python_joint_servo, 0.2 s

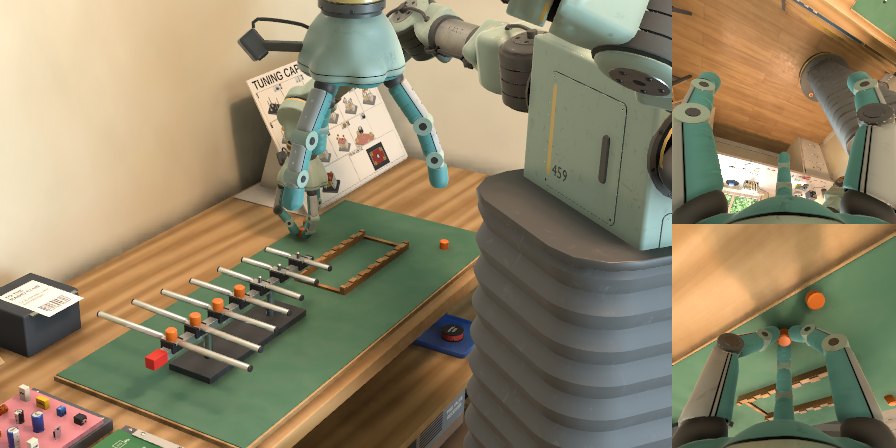R joints 80 93 -125 69 -85 57 -23, 212 -725 32, 0 0 -100, -91 42 0, 12, tips 0 -14 146, 13 7 147, -12 7 146. L joints 132 29 -108 67 -109 136 -104, 525 226 535, 0 0 -100, 0 -100 0, 142, tips 0 82 147, 71 -41 147, -71 -41 147. Torso joints 487. Base. Camera 911 1122 906, -35 -85 -40, -92 38 1
right.servo_j([1.402, 1.627, -2.185, 1.200, -1.483, 1.001, -0.402])
right.gripper.move(0.012)
right.move_thumb(0.000, -0.014, 0.146)
right.move_index(0.013, 0.007, 0.147)
right.move_middle(-0.012, 0.007, 0.146)
left.servo_j([2.296, 0.498, -1.893, 1.164, -1.899, 2.371, -1.814])
left.gripper.move(0.142)
left.move_thumb(0.000, 0.082, 0.147)
left.move_index(0.071, -0.041, 0.147)
left.move_middle(-0.071, -0.041, 0.147)
torso.move(0.487)
base.move(0.000, 0.000, 0.000)

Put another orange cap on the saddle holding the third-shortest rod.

right.servo_j([1.430, 1.694, -2.042, 1.374, -1.728, 1.144, -0.255])
right.gripper.move(0.000)
right.move_thumb(0.000, -0.008, 0.143)
right.move_index(0.003, 0.002, 0.141)
right.move_middle(-0.004, 0.002, 0.142)
left.servo_j([2.297, 0.500, -1.893, 1.165, -1.899, 2.371, -1.814])
